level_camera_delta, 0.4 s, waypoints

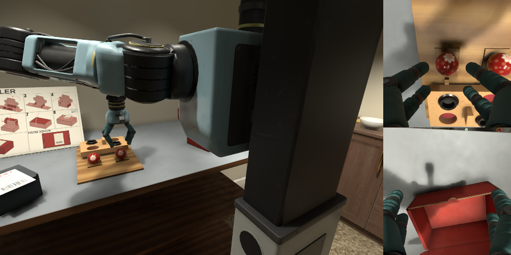R 189 230 893, 0 100 0, -84 0 -54, 112, tips 19 -66 131, 19 66 131, -19 66 131, -19 -66 131. L -280 299 739, -3 100 4, -87 0 -49, 47, tips 19 32 131, 19 -31 131, -19 -32 131, -19 31 131. Base. Camera 385, 1 30 95, 100 -2 0

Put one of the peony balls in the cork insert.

R500500500500500500499t500500500i500500500m500500500r500500500 L501546498499500500501t500500499i500499500m500499500r500501500 B500500500
